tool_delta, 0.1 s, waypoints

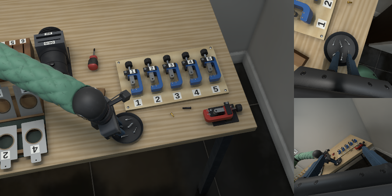R 195 921 216, -6 7 100, 93 37 3, 110. L -73 1145 555, 34 93 11, 29 0 -96, 22. Camera 1182, 1 87 50, 100 -1 0

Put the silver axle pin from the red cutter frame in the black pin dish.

R500500500500500500500 L501500483500500500524
